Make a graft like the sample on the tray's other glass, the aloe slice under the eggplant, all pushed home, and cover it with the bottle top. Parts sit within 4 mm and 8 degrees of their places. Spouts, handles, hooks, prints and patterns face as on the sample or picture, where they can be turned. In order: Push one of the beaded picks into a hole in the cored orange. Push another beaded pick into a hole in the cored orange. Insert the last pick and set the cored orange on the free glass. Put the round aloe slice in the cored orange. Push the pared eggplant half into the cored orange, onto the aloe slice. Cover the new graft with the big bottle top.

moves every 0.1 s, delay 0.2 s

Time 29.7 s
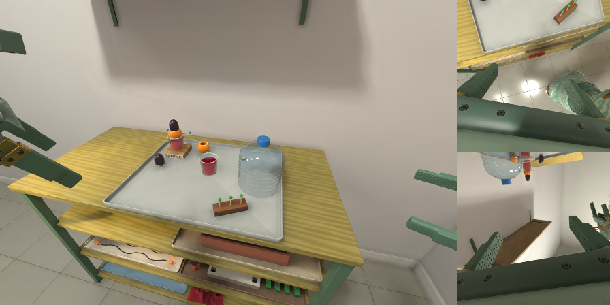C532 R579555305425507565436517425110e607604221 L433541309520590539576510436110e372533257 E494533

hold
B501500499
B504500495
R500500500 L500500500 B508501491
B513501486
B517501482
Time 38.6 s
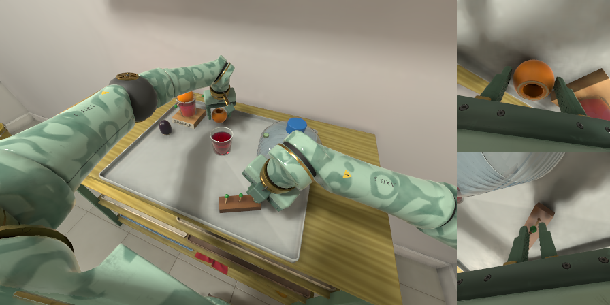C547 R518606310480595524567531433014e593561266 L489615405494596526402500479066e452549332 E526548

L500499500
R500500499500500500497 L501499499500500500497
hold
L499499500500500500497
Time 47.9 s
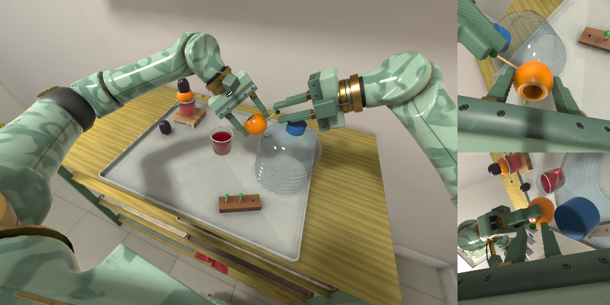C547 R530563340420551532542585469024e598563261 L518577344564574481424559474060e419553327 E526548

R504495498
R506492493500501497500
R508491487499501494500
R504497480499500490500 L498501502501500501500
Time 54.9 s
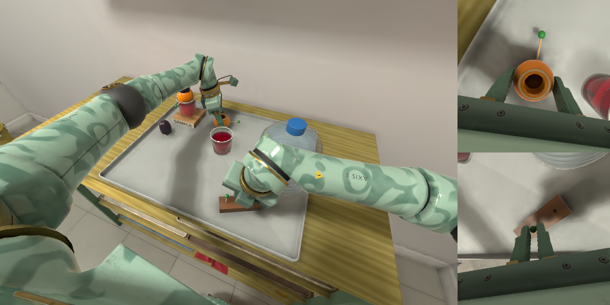C547 R509606310484595527589526462010e585556271 L493614395527596500503499400061e445553332 E526548

hold
R500500500
L500500499501500500497
hold
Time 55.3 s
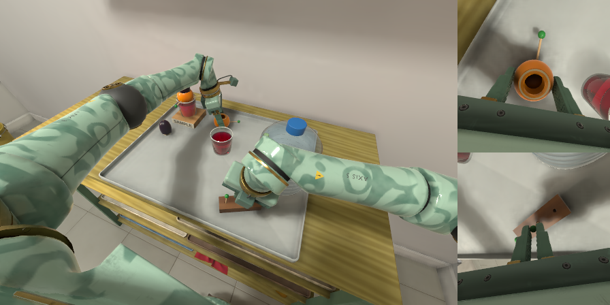C547 R509606310484595527589526462010e585556271 L493614396527596500503499400060e445553332 E526548

hold
hold
R500496500 L500494500499499500500
R500490500501500500500 L500487499498498500500
R501482499503499500500 L501475495495495500500
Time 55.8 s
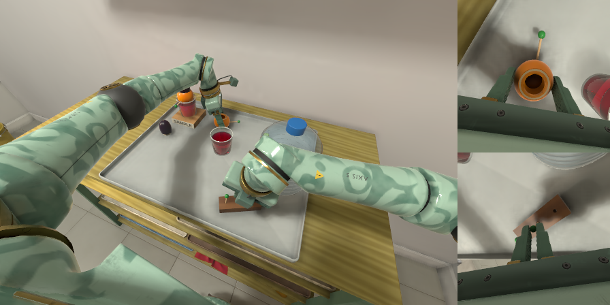C547 R509605310484595527589526462010e585555271 L493613395527596501504499400059e445553332 E526548

R503476499505497501500 L501466491492492500500e500487502
R507471500508495501500 L504461485490489500500
R510468501512493501500e518487493 L507461478488487500500
R510467501514491501500e520489491 L509465470488487500500
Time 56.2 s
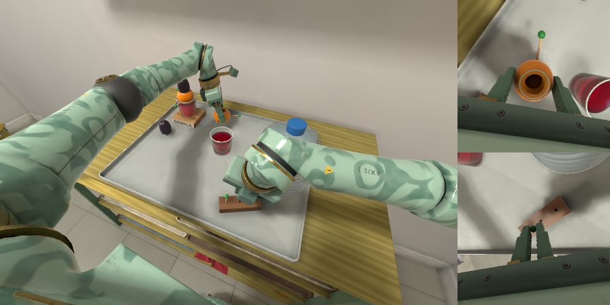C547 R511595310482592534590530468010e589550271 L494600392527596493515489402059e444547333 E526548

R511467500515491501500e521488489 L512469464487487499500
R511466500515491501500e522488488 L514474460487487499500
R511466501515491501500e520489487 L516478458487487499500
R511466501515491501500e521491485 L517482456487487500500
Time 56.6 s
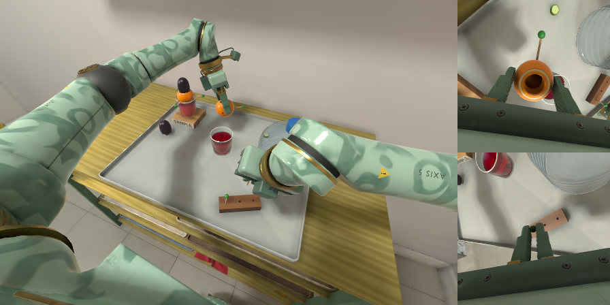C547 R516581310474582551592536488010e599544266 L499586377531593481534471411059e437544333 E526548

R510466500515491501500e520493484 L517483456487487500500
R510466500516491501500 L518484455487486499500
R509466501515491501500 L519485456487487499500
R508466503515491501500 L519485457487487499500
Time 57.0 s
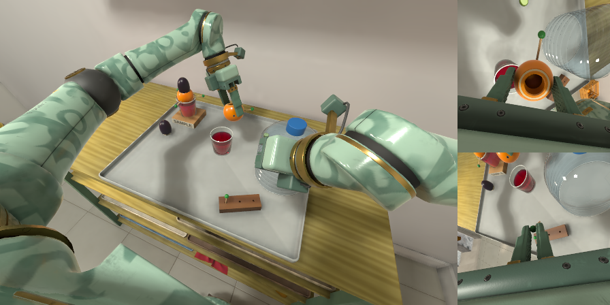C547 R520567310466570563592538507010e608541259 L506580361535589472549457424059e432548332 E526548

R508468505515491501500 L519484457487487499500
R505477508513492501500 L517483460487488499500
R501485511511494501500 L516483464488489499500
R499495511507496500500 L512486474492492499500
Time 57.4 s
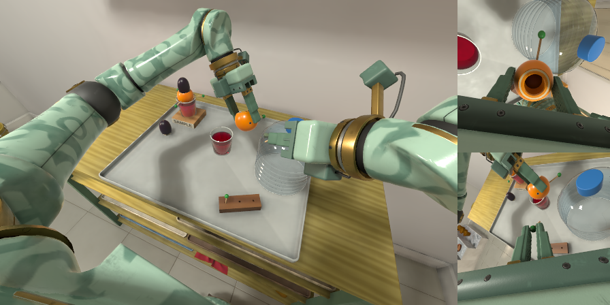C547 R523552313455553572589534530010e614541252 L515572340543582463563443447059e432554331 E526548

R498501509504498500500 L506491485495495499500
L502495492
hold
hold
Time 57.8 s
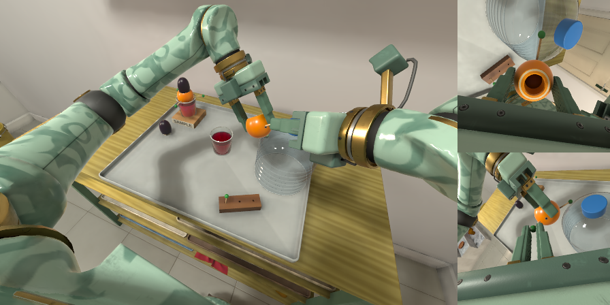C547 R523551317452547574588532536010e614543252 L518568333547579460567438458059e433556330 E526548

hold
R500500500 L500500500
hold
R502501500501500501495
R505503499503500501495
R506505500503500501495
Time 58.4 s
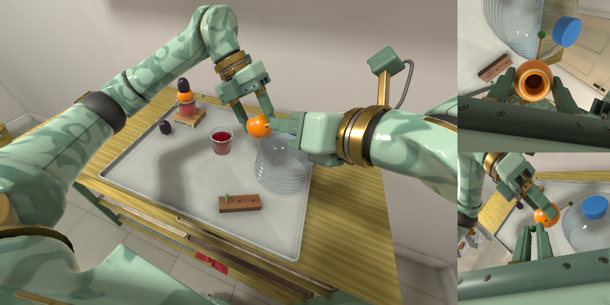C547 R523552317452546574587532536010e615544251 L519568333547578460566438458059e433556330 E526548

R503506503502500501500
R500506505502500500500
R498505505
R498503503
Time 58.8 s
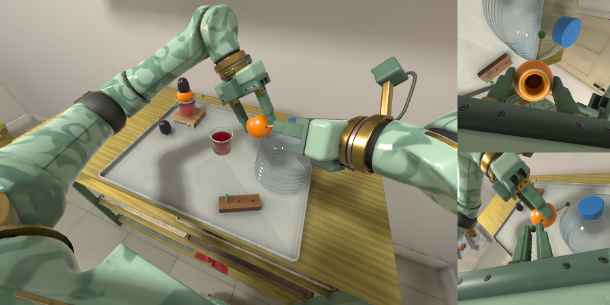C547 R525554318452543576587532537009e616548249 L519568333547578460566438458059e433556330 E526548

hold
hold
hold
R499501501
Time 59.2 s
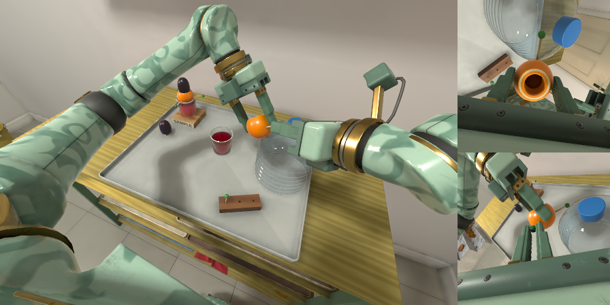C547 R525555319452543576587532537009e615548250 L519568333547578460566438458059e433556330 E526548

R498504503
R497506505
R497507507
R497507507
R496509508 L501497497499500500500
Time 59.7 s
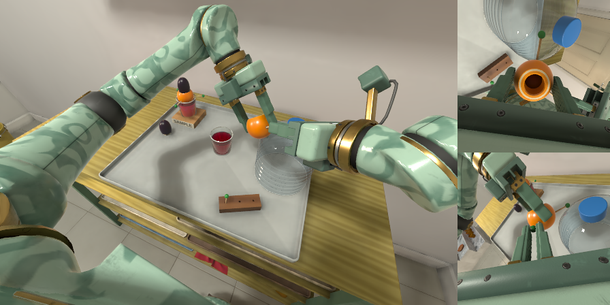C547 R524557321452543576587532538009e614550251 L518568333547579460567439458059e433556330 E526548

R496510509
R496510509
R497509507 L503494494498500499507
R497508505
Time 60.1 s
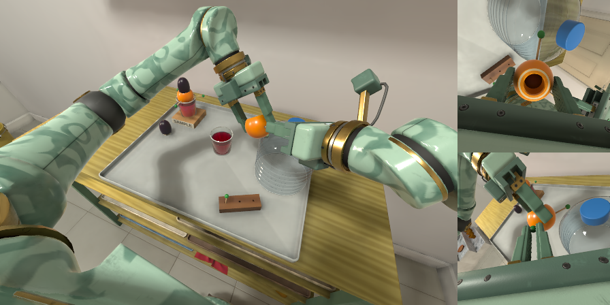C547 R523558323451542577587531538010e613551251 L518569334546580461568440458061e433556330 E526548

L503494493498501498500
L502494494
L502494494498500498507
hold
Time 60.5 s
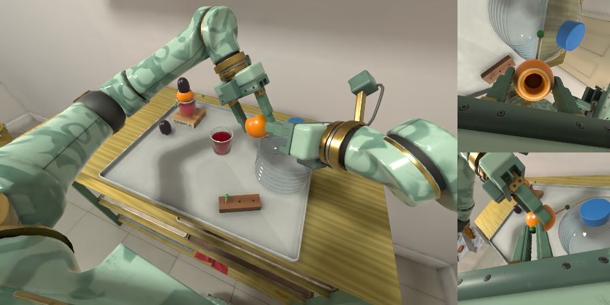C547 R523559323451542577587531538009e613551252 L518569334547579461567440457061e433556330 E526548

hold
L503494495498501499500
hold
hold
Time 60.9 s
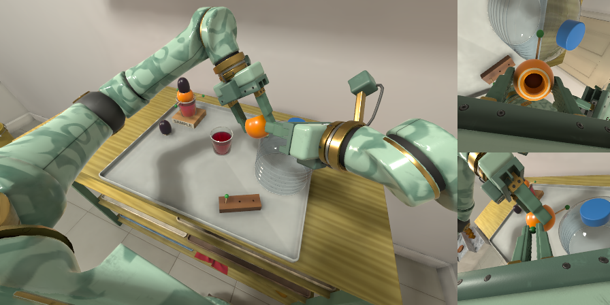C547 R523559323451542577587531538009e613551252 L518569334547579461567440458061e433556330 E526548

R498503501 L502494494
R500500497
R501498495
R501497495
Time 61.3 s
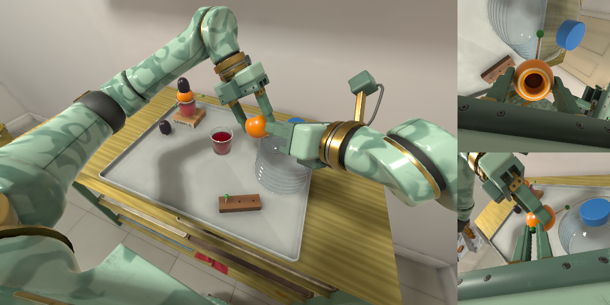C547 R523558322451542577587531538009e614551251 L518568333547579460567439458061e433556330 E526548

R501498496
hold
R500499498
hold
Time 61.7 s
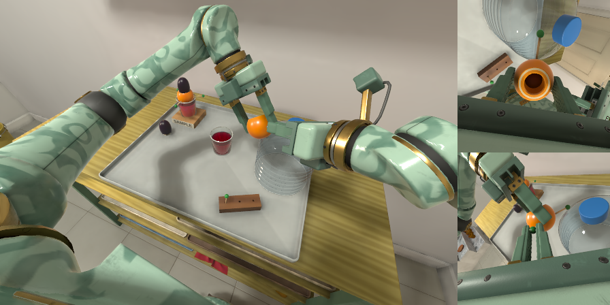C547 R524558321452543576587532537009e614550251 L519568332547578459566438458060e433556330 E526548

R500499498500500500515
hold
hold
hold
R500499499
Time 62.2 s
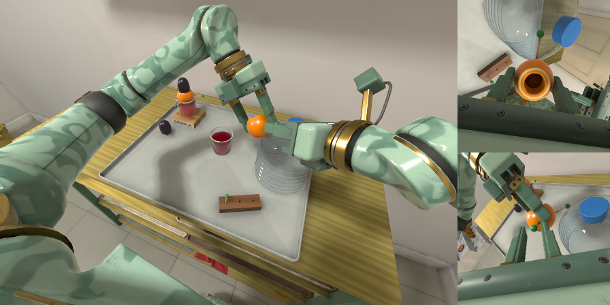C547 R524557321452543576587532537024e614550251 L519568333547578459567438458060e433556330 E526548

R501497496 L500499499500500500507
R501495493499500500500
R499498489497500498500
R496505487494500496500 L500500500499498501500
R489517487490499493500 L500500500495491505500
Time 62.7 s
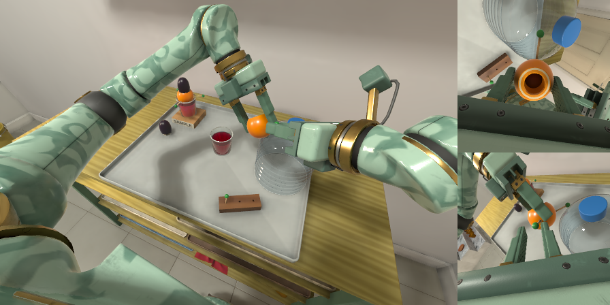C547 R524556318452545576588531537024e615548251 L519568332547578459567438458059e433556330 E526548

R483528488487499490500 L500500500490482509500
R479533489485499489500e478492525 L499499500484473513500
R478536490484498489500 L499499499480468516500
R479537490484498489500 L500499499479466518500
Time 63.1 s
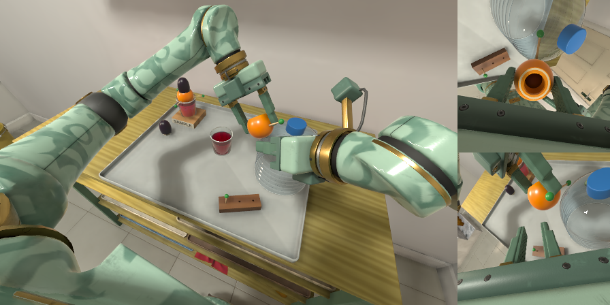C547 R516569313459567563591525532024e608543259 L519568333548578460584446495059e434558330 E526548

R480536490485499489500 L500499499479465519500
R479535491485499489500 L500499500479465518500e506509498
R479535491484499489500 L500500499480465518500
R481533493486499490500 L500500499483471515500
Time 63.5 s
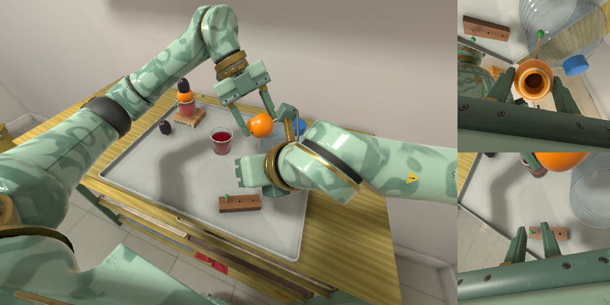C547 R507586309471585544594517529024e594541269 L519568333547578459582478554059e436560329 E526548

R484530494488499491500 L500499499487478511500
R489523496491499494500 L500499499492487506500
R493514498495499497500e487508504
R497506499
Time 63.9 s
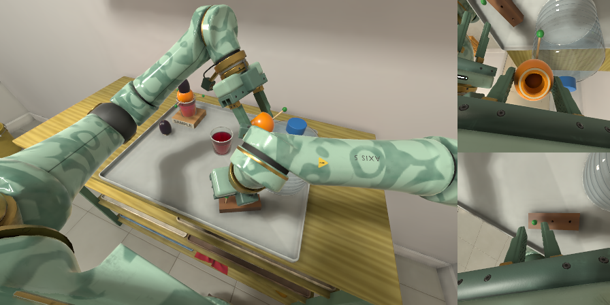C547 R501597307481594529595511528024e581542275 L519568332548578460565499576059e437563329 E526548

R499501499499500500500
hold
hold
R501503500 L500499500500500501500
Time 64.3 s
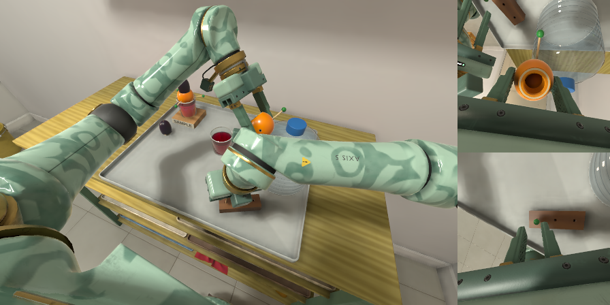C547 R500599307481595527595511528024e580544276 L519568332548578460565500576059e437563329 E526548

R502508501
R501512503
R499514504500500500488
R498512502
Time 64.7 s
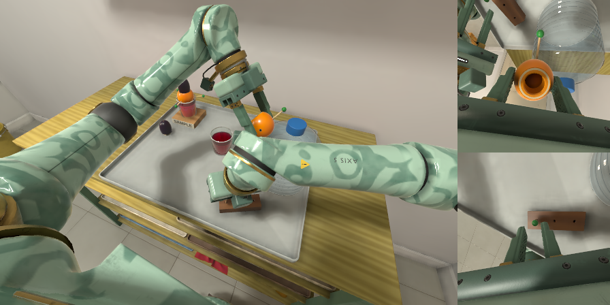C547 R500603308481595527595511528024e580546276 L519568333547578460565500576059e437562329 E526548

R499507501
R499503500
hold
hold
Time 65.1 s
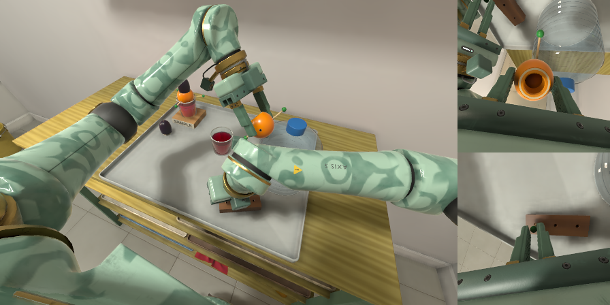C547 R500606309481595527595511528012e579548276 L519568333547578460565500576059e437562329 E526548

R500499500501500500488
hold
R500499499500500500500
R500500499
